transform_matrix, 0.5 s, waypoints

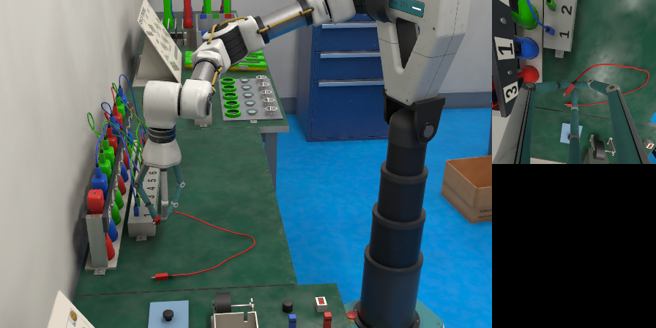R 652 -77 95, 5 -3 -100, -72 70 -6, 6, tips 0 -14 198, 6 4 198, -5 5 197. Base. Camera 1041 1111 863, -41 -79 -45, -89 46 0
matrix: -0.696 -0.716 0.054 0.652 -0.718 0.695 -0.032 -0.077 -0.015 -0.061 -0.998 0.095; gripper: 0.006; thumb: 0.000 -0.014 0.198; index: 0.006 0.004 0.198; middle: -0.005 0.005 0.197
base: 0.000 0.000 0.000

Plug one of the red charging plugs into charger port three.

matrix: -0.049 -0.959 0.280 0.638 -0.987 0.004 -0.161 -0.130 0.153 -0.284 -0.946 0.106; thumb: 0.000 0.006 0.191; index: -0.005 -0.011 0.191; middle: 0.002 -0.009 0.192
